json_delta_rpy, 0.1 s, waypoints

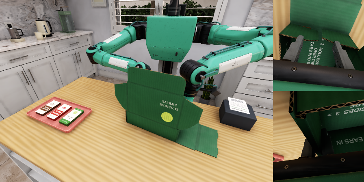R 644 -71 40, 54 -6 -84, 13 99 1, 12. L 649 165 80, -1 0 -100, 99 -12 -1, 60. Base. Camera 1108 122 471, -79 -29 -53, -35 94 0

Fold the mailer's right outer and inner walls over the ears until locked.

{"right": {"position": {"x": 1.4, "y": -3.7, "z": -16.6}, "rotation": {"roll": 0.0, "pitch": 0.3, "yaw": -0.3}, "grip": 0.08}, "left": {"position": {"x": -1.2, "y": 1.8, "z": -10.4}, "rotation": {"roll": -0.1, "pitch": -0.5, "yaw": 0.0}, "grip": 0.55}, "base": {"forward": -0.1, "left": -0.2, "turn_left": -0.1}}
